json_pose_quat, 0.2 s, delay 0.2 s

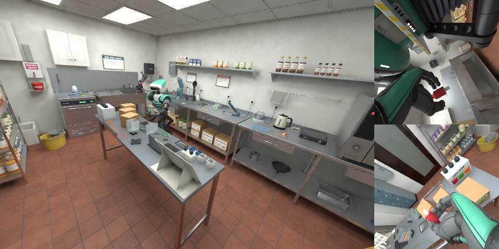R 297 -117 1386, 35 88 -33, 75 -47 -46, 16, tips 14 29 124, 23 61 125, 6 59 125, -10 43 56, -22 42 51. L 225 -108 916, 25 -96 -14, 95 27 -16, 36, tips 15 -21 125, 24 -72 125, 7 -72 125, -10 -40 66, -22 -39 60. Base. Camera 1372 1922 1679, -68 -62 -38, -70 71 9
{"right": {"position": [0.297, -0.117, 1.386], "rotation": [0.434, -0.769, -0.274, -0.381], "gripper": 0.016, "thumb": [0.014, 0.029, 0.124], "index": [0.023, 0.061, 0.125], "middle": [0.006, 0.059, 0.125], "ring": [-0.010, 0.043, 0.056], "little": [-0.022, 0.042, 0.051]}, "left": {"position": [0.225, -0.108, 0.916], "rotation": [0.487, 0.409, 0.633, -0.441], "gripper": 0.036, "thumb": [0.015, -0.021, 0.125], "index": [0.024, -0.072, 0.125], "middle": [0.007, -0.072, 0.125], "ring": [-0.010, -0.040, 0.066], "little": [-0.022, -0.039, 0.060]}, "base": [0.000, 0.000, 0.000]}

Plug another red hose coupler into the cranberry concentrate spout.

{"right": {"position": [0.297, -0.116, 1.386], "gripper": 0.001, "thumb": [0.018, 0.056, 0.114], "index": [0.021, 0.050, 0.121], "middle": [0.005, 0.044, 0.117], "ring": [-0.010, 0.042, 0.056]}, "left": {"position": [0.225, -0.107, 0.917], "gripper": 0.024, "thumb": [0.015, -0.028, 0.125], "index": [0.024, -0.067, 0.125], "middle": [0.007, -0.067, 0.125], "little": [-0.021, -0.039, 0.060]}}
